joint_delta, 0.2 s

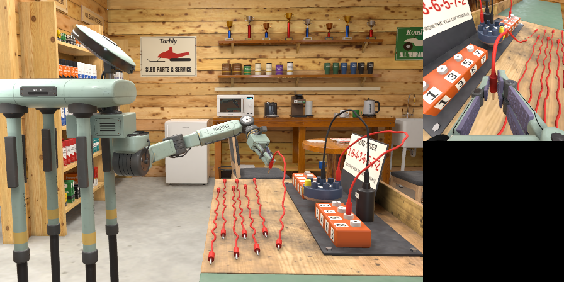R joints -76 91 74 64 43 88 67, 768 272 138, 36 -74 -57, -88 -47 5, 15. Torso joints 561. Base. Camera 563 -1468 432, -3 99 -12, 100 3 0

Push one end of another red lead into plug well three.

R424478499636514305384485 T501 B500500500
